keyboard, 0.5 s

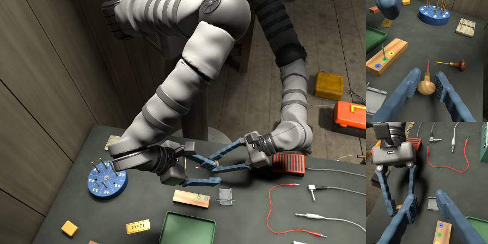R 24 656 313, 71 69 10, 15 0 -99, 30. L 38 756 392, -89 45 -8, -9 0 100, 22. Camera 806, -7 80 60, 100 8 0

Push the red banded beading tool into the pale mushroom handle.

L> a1 f19 x22
